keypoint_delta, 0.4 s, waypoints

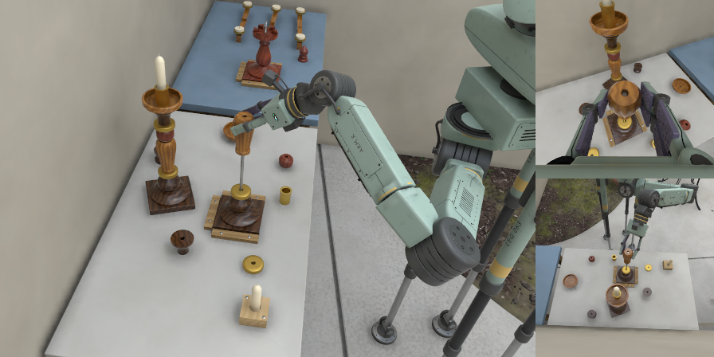R -2 669 936, -67 64 37, 49 0 87, 49. Camera 978, 5 66 75, 100 -7 0

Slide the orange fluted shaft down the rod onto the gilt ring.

R500596499505500510496500492
